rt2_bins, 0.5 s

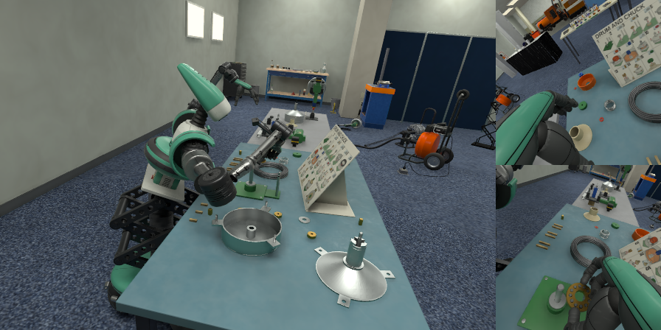R 387 -197 159, -34 17 -93, 45 89 0, 24, tips 17 20 107, 17 73 107, 6 45 63, -10 43 56, -22 41 51. L 417 303 311, 12 -12 -98, -97 20 -14, 96, tips 15 12 123, 21 -106 124, 4 -106 125, -13 -107 122, -28 -104 102. Base. Camera 68 -1304 598, 22 90 -37, 98 -20 8

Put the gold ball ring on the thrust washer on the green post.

0 117 155 100 128 128 139 230 128 128 128 128 128 128 128 128 128 128 128 128 128 128 128 128 128 128 128 128 128 0 128 128 128 128 128 128 128 128 128 128 128 128 128 128 128 128 128 128
